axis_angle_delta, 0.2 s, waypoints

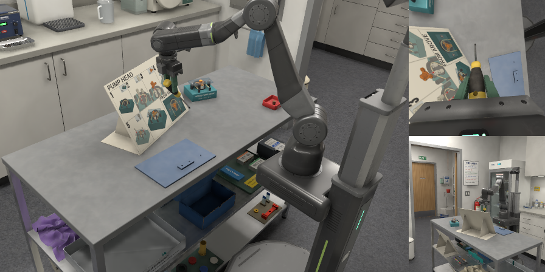R 568 222 231, -1 -13 -99, -100 5 0, 33. Base. Camera -496 1096 901, 59 -60 -54, -68 -73 6

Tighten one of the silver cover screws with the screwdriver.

position: 6.2 -9.4 2.8; rotation: 0.92 -0.10 -0.38 17.4; gripper: 2.3
base: 0.0 0.0 0.0
